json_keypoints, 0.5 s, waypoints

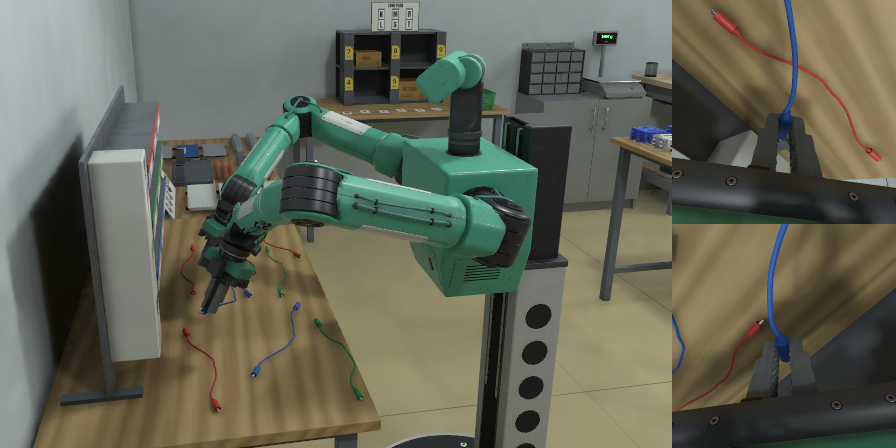R 637 -268 118, 45 -9 -89, 58 79 21, 12. L 632 10 122, 44 10 -89, -62 75 -22, 12. Base. Camera 632 1466 822, -18 -93 -33, -98 19 0
{"right": {"points": [583.2, -257.4, 224.4, 627.8, -280.4, 114.2, 646.0, -255.5, 120.9]}, "left": {"points": [579.4, -1.9, 229.0, 622.3, 21.8, 118.4, 642.0, -1.9, 125.4]}, "base": [0.0, 0.0, 0.000]}

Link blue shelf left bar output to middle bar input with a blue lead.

{"right": {"points": [625.9, -362.8, 257.4, 676.8, -338.3, 151.1, 678.1, -319.1, 158.1]}, "left": {"points": [624.7, -91.5, 264.5, 676.6, -116.0, 158.6, 678.8, -134.6, 165.9]}, "base": [0.1, 0.0, 0.000]}
